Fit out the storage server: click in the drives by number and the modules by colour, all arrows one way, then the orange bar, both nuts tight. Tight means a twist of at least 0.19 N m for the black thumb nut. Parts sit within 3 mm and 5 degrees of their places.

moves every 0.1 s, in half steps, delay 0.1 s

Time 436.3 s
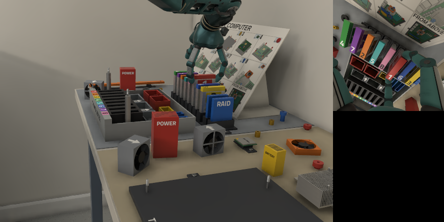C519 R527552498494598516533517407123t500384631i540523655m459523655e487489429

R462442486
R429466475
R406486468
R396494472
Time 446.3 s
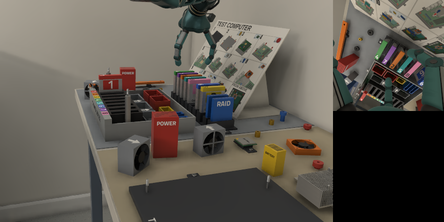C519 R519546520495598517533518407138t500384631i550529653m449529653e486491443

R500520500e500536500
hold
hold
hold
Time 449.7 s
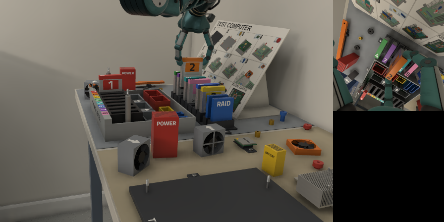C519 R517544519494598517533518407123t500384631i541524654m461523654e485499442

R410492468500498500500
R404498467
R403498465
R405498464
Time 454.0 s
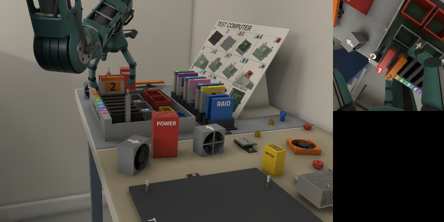C519 R458558497494598519535519408148t500384631i556532654m441534653e450524409

Ri491495500m511494500
Rm509495500
hold
hold
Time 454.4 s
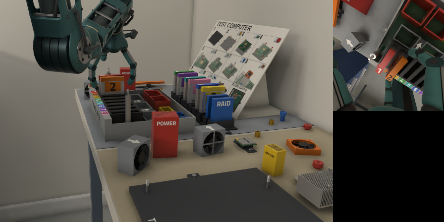C519 R458558497494598519535520408140t500384631i552530653m448530652e450524409

hold
hold
R500494500
R500472500
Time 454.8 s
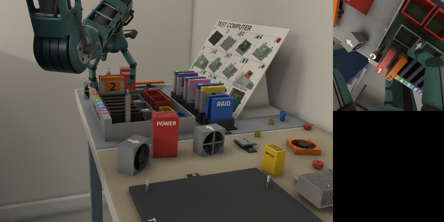C519 R458558497494598519535520408138t500384631i551529653m450529652e450524409

R497452499
R478460495
R456478491
R445492485
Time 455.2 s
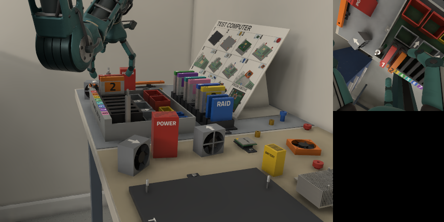C519 R456551496494598519535520408138t500384631i551529653m450529652e450524411

R449502488
R468514492
R489524498
R500530500
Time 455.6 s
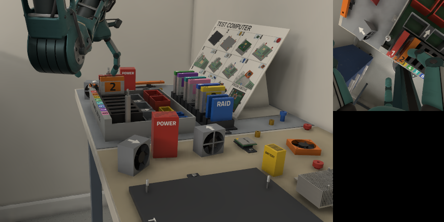C519 R446551494494598519535520408138t500384631i551529653m450529652e448525407

R501536497i499499500
R499536498i499500501
Ri500500503
Ri497498505
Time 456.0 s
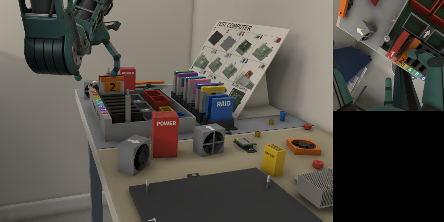C519 R446553494498598520535520409137t500384631i549528650m450529652e447525406

Ri494496505
R498524501i491495505
R498508501i491495505
R498490501i493496505
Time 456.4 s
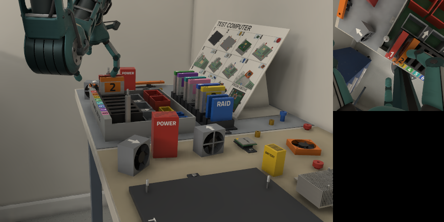C519 R447552494499598520535519408136t500384631i548528652m450529652e447525407

R514476500i497498503
R538468497i502501499
R569476489i506503497
R596490486i506503497
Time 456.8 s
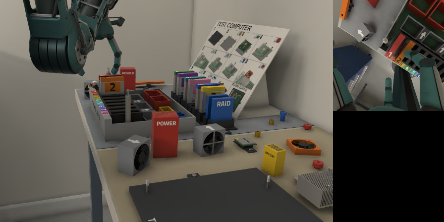C519 R450548494495598518535519408133t500384631i544525656m450529652e449525409

R607500485i504502498
R607502488498502501500
R605500489
R604500488
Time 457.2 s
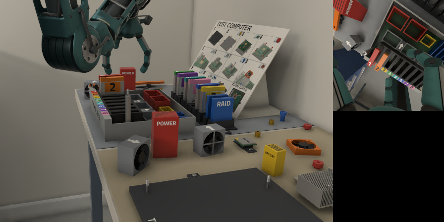C519 R472547491494598519534520408137t500384631i549528653m450529652e455524411

R606500486
R606500486497500499500
R606500486
R604500488499502498500
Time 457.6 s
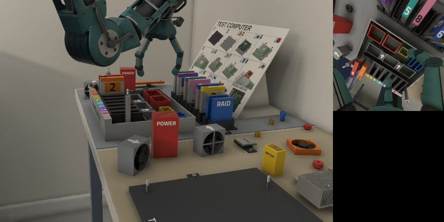C519 R495547488493598518534519408137t500384631i550529653m450529652e465521416

R607500488499502498500
R606500486
R603502486
R595508488499502498500
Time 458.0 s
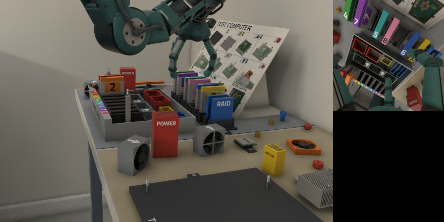C519 R518547485493598517534518408137t500384631i550529653m450529652e479515420

R562530493
R527550497
R504554500
R500544500
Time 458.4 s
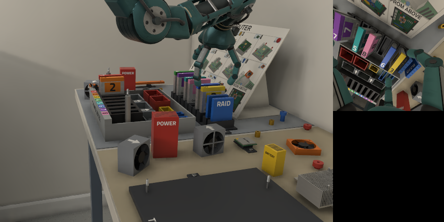C519 R532553483494598517533518407138t500384631i550529653m450529652e487510421

R499524498
R500508500
hold
hold
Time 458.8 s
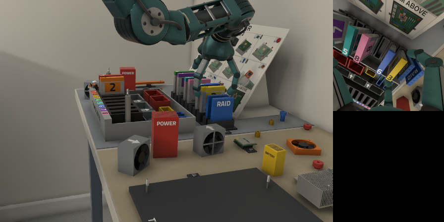C519 R532559483494598517533518407138t500384631i550529653m450529652e487511420

hold
Ri482490499m518489500
hold
hold
Ri485492498m517490498
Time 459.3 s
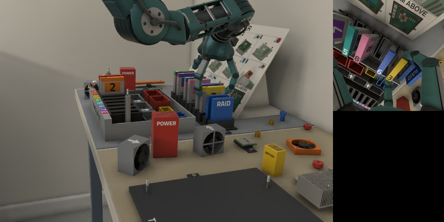C519 R532559483494598517533518407124t500384631i541524653m459524653e487511420

Ri481489497m520488497
hold
hold
hold
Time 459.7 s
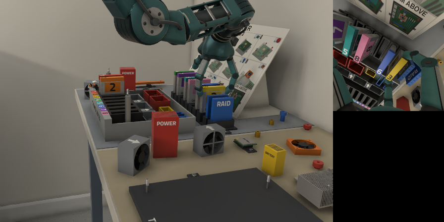C519 R532559483494598517533518407123t500384631i541524654m460523654e487511420

Rm519490497
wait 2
R500474500
R500444500
R500426500
R493426497
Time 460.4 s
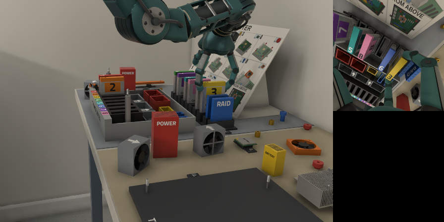C519 R532554483494598517533518407123t500384631i540523654m460523655e487510421

R462442486
R429466475
R403486468
R393496471500498500500
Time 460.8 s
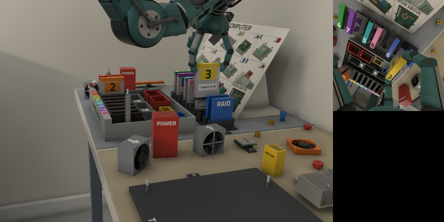C519 R524542480494598517533518407123t500384631i540523654m460523655e483513419

R391500490
R392500510
R393500526
R395500532501498502500
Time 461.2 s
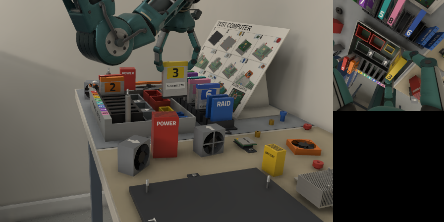C519 R501541478495598517534518408123t500384631i540523654m460523655e468521413

R394498531
R394498531
R397498529
R404500529
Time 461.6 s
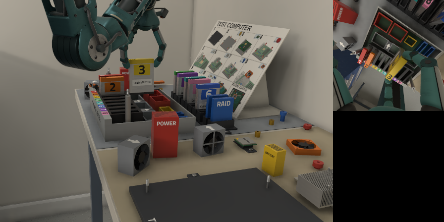C519 R478541485494598517534518408123t500384631i540523654m460523655e458523412

R426506522
R452512514
R477510505
hold
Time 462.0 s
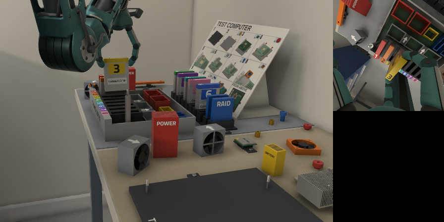C519 R461543490494598517534518408123t500384631i540523654m460523655e452524411

hold
hold
hold
hold
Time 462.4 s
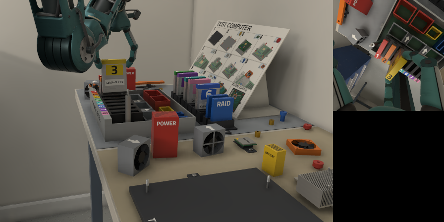C519 R460543490494598517534518408123t500384631i540523654m460523655e452524410

hold
R500502500501500502500
R501506502
R500510500499500503500
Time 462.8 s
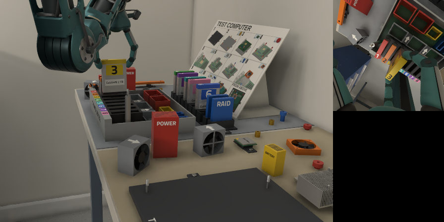C519 R460543490493598518534519408123t500384631i540523654m460523655e452524410

R500512500
R500512500
R500510500
R499506498
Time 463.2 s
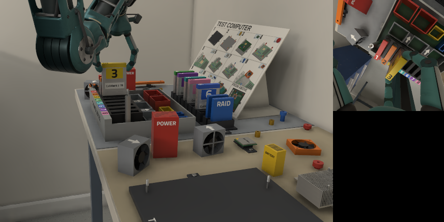C519 R460546490492598518534519408123t500384631i540523654m460523655e452524409

hold
hold
hold
R500514500
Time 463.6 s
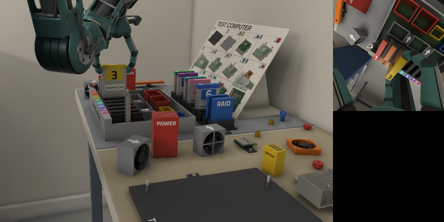C519 R460547490492598518534519408123t500384631i540523654m460523655e451525409

R500532500
R501544497
R502544499
R500534500
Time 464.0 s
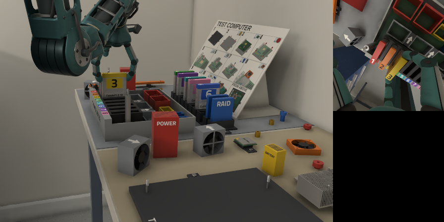C519 R460554490492598518534519408123t500384631i540523654m460523655e451525406

R500516500
hold
hold
Ri514508500m486508500
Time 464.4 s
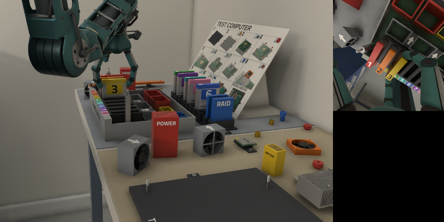C519 R460558490492598518534519408123t500384631i540523654m460523655e450525405

R500502500i521512498m479512498
Ri525514497m475514497
Ri508505498m491505498
R500500500i494497500m505497499
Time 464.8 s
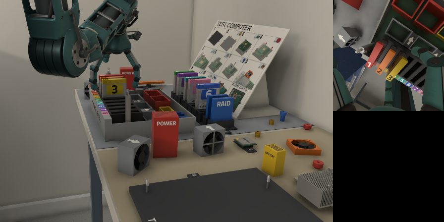C519 R460558490492598518534519408148t500384631i561535652m439535653e450525405

Ri489494501m511494500
Ri492495500m509495500
hold
hold
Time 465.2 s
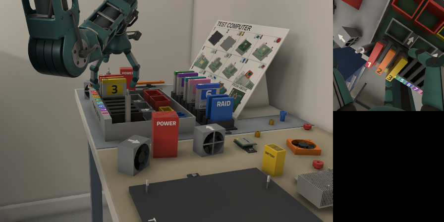C519 R460558490492598518534519408140t500384631i551530653m449530653e450525405

hold
hold
R500472500
R496448498
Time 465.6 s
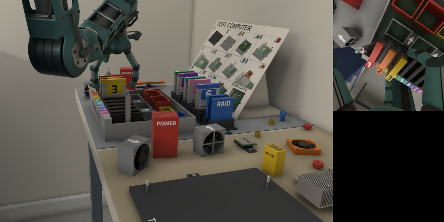C519 R460557490492598517534519408138t500384631i550529652m450529653e450525405

R478456495
R456478491
R444494486
R446502487
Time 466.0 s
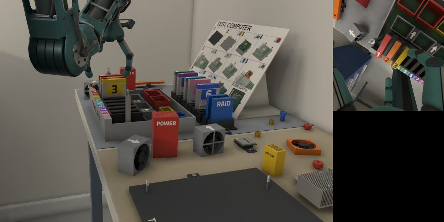C519 R454549489492598518534519408138t500384631i550529652m450529653e449525405

R468514492
R491524497
R500530500
R499536498i500500501
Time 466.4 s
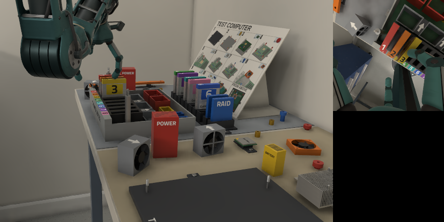C519 R448552487493598518534520408137t500384631i550529651m450529653e448526402

R499534498i501500503
R498532501i499499504
Ri496497505
Ri493496505
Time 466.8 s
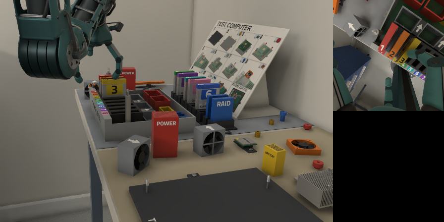C519 R449553487497598519534519408137t500384631i549528650m450529653e447526401

R497526502i492495505
R496508500i492496505
R498490504i495497505
R516484518501498509500i499499503
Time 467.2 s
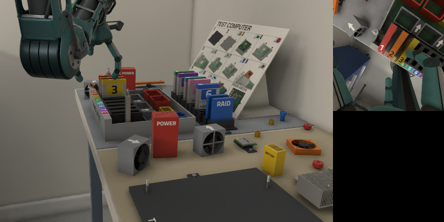C519 R449551487497598518534518408135t500384631i547527655m450529653e447526402

R541482533i503502499
R564486544504500502500i505503497
R581494555504500500500i504503496
R588498562506500498500
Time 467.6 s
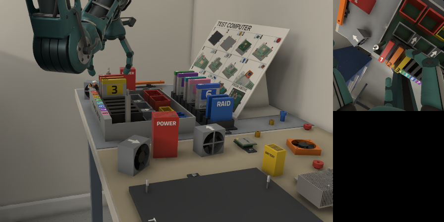C519 R459549495494598519534520408136t500384631i547527654m450529653e450525409

R587500565505500497500i502501499
R587500565
R586500563505500497500
R587500561507502496500
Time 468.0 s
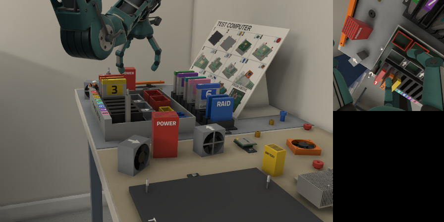C519 R478549509496598522535522409137t500384631i550529653m450529653e459520423

R587500561504502495500
R588498562504500495500
R588500562505500497500
R585500562505500497500
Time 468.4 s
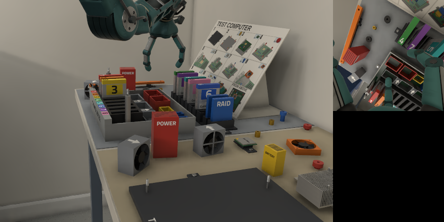C519 R498549523498597525535524409137t500384631i550529653m450529653e470511435

R580504558505500497500
R559522543505502497500
R532542524
R513548508
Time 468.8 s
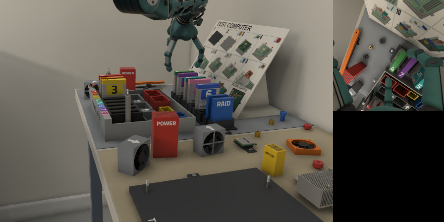C519 R513552534500596527535526410137t500384631i550529653m450529653e481497446

R501542502
R497526499
hold
R500500500
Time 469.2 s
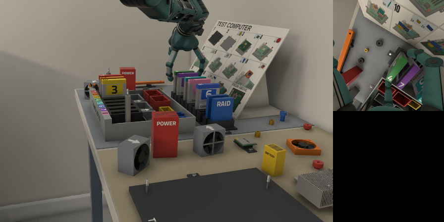C519 R513559534500596528535526410137t500384631i550529653m450529653e483494449

hold
hold
Ri482490500m518489500
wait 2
Ri485491498m517490497
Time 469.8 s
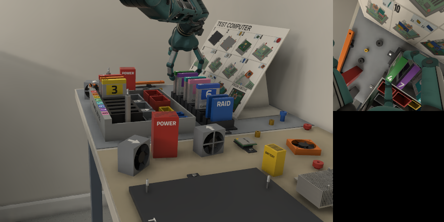C519 R513559534500596528535526410124t500384631i541524653m459524654e483494449

Ri481489496m520488495
Rm520489496
hold
Ri481489496
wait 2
R500474500
R500448500
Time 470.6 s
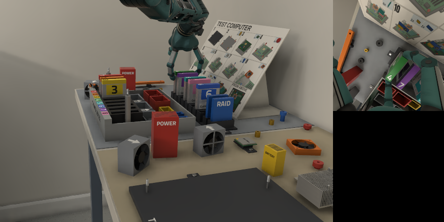C519 R513559534500596528535526410123t500384631i541524654m460523654e483494449

R500430500
R493428497
R469442489
R440464477
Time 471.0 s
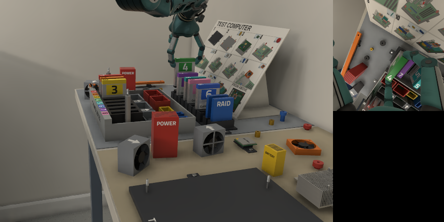C519 R513546534500596528535526410123t500384631i541524654m460523654e482496447

R419482467
R411492458500498500500
R424498437
R445498419
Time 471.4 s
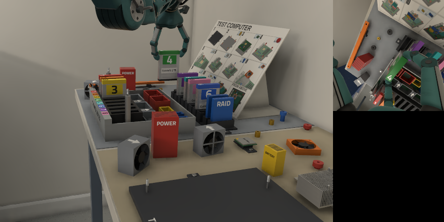C519 R497541527500596528535526410123t500384631i541524654m460523654e472508440

R462498405
R475498399
R480498399
R474500400500498500500
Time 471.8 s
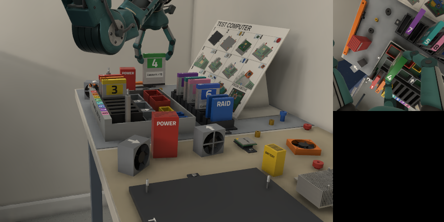C519 R488541508500596528535526410123t500384631i541524654m460523654e464518424

R453500413
R434498431
R420498450
R415500464
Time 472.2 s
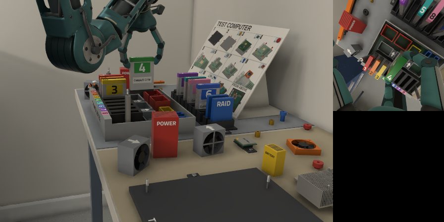C519 R478541489500596529536527411123t500384631i541524654m460523654e455524408

R434508476
R457514485
R481510493
hold
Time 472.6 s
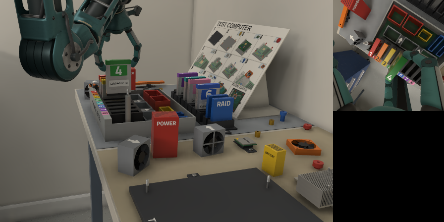C519 R463543483500596529536526411123t500384631i541524654m460523654e448526398

hold
hold
hold
hold
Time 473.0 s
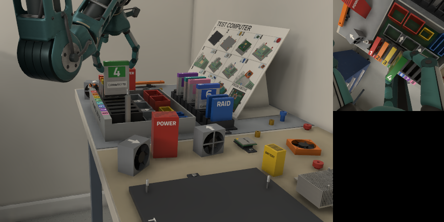C519 R463543483500596529536527411123t500384631i541524654m460523654e448526398

hold
R499502498498500501500
R497508499
R498512501
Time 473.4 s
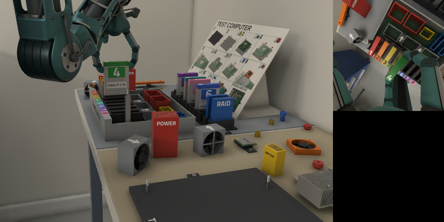C519 R463544483500596528536526410123t500384631i541524654m460523654e448526398

R500512500
R500512500
R500510500
R499506498
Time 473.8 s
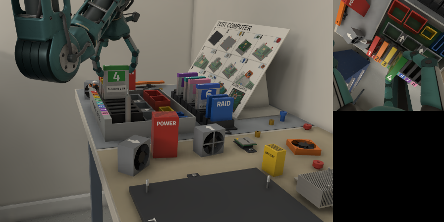C519 R462547483500596528536526410123t500384631i541524654m460523654e447526397

hold
hold
hold
R502514499
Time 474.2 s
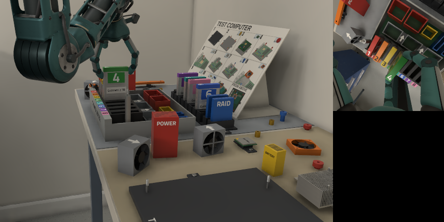C519 R462547483500596528536526410123t500384631i541524654m460523654e447526396

R502532499
R500544500
R500544500
R499532498
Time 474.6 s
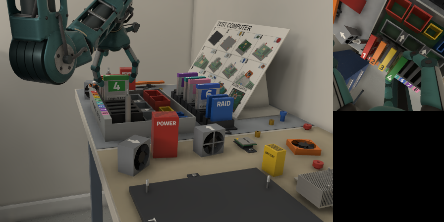C519 R462555483500596528536526410123t500384631i541524654m460523654e446526394

R499516498
R500504500
hold
hold
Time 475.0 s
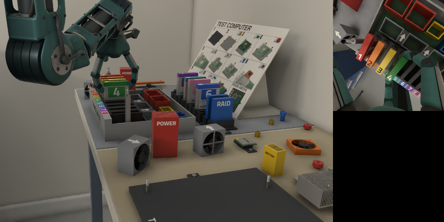C519 R462558483500596528536526410123t500384631i541524654m460523654e446526392

Ri506503500m495503500
Ri517510499m483510499
R500502500i524514497m477514498
R500502500i514508498m485508498
Ri498499499m501499499
